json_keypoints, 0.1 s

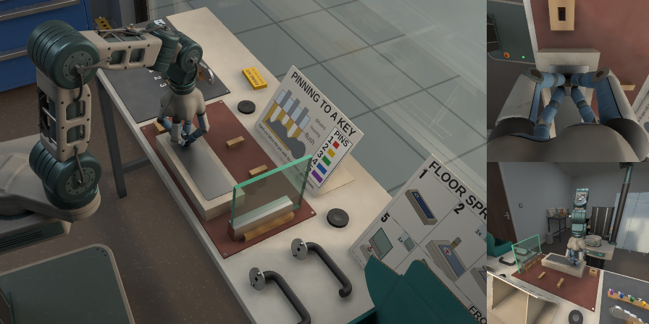R 483 0 71, -1 0 -100, 79 -62 0, 21, tips 0 -20 156, 20 0 156, 0 20 156, -20 0 156. Base. Camera 192 -873 984, 32 59 -74, 91 -41 7
{"arm": {"points": [484.1, 0.2, 191.2, 467.1, 12.6, 71.3, 499.4, -13.0, 71.2], "thumb": [0.0, -20.3, 155.6], "index": [20.3, 0.0, 155.7], "middle": [0.0, 19.9, 155.8], "ring": [-19.9, 0.0, 156.0]}, "base": [0.0, 0.0, 0.000]}

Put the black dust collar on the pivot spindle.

{"arm": {"points": [483.9, 0.1, 189.0, 472.6, 8.1, 69.0, 493.6, -8.4, 69.0], "thumb": [0.0, -13.8, 151.6], "index": [7.3, 0.0, 147.7], "middle": [0.0, 6.9, 147.8], "ring": [-6.9, 0.0, 148.0]}}
